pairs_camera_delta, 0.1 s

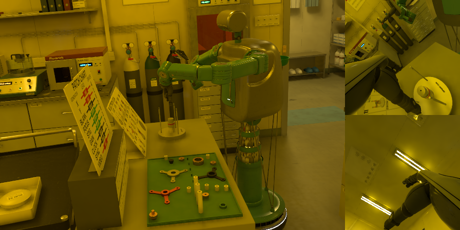R 12 -338 2161, -93 -21 -31, 28 -94 -21, 96, tips 15 -12 123, 21 106 124, 4 106 125. L -19 -69 1853, 7 94 33, 15 31 -94, 70, tips 16 12 123, 16 -104 124, 6 -43 74. Base. Camera 702, -8 -95 -31

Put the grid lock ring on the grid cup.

R: thumb thumb_x=+0 thumb_y=+0 thumb_z=+0 index index_x=+0 index_y=+0 index_z=+0 middle middle_x=+0 middle_y=+0 middle_z=+0 | L: position x=-1 y=-9 z=-3 grip=-9 thumb thumb_x=-1 thumb_y=-9 thumb_z=+1 index index_x=-1 index_y=+5 index_z=+1 middle middle_x=+0 middle_y=+0 middle_z=+0 | base forward=+0 left=+0 turn_left=+0.0
